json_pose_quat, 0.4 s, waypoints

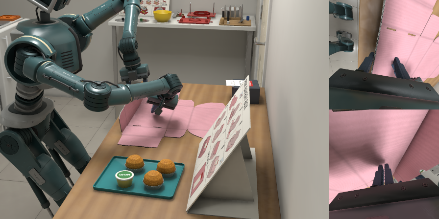R 469 -26 27, -41 54 -74, -91 -25 32, 5. L 398 24 71, 21 1 -98, 98 -1 21, 55. Base. Camera 762 -1706 723, -14 92 -38, 99 15 0
{"right": {"position": [0.469, -0.026, 0.027], "rotation": [0.077, -0.705, 0.609, 0.354], "gripper": 0.005}, "left": {"position": [0.398, 0.024, 0.071], "rotation": [0.072, 0.707, 0.699, 0.078], "gripper": 0.055}, "base": [0.000, 0.000, 0.000]}

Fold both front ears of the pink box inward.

{"right": {"position": [0.441, -0.136, 0.093], "rotation": [0.002, -0.725, 0.674, 0.143], "gripper": 0.055}, "left": {"position": [0.376, 0.062, 0.055], "rotation": [-0.051, 0.706, 0.702, 0.078]}}
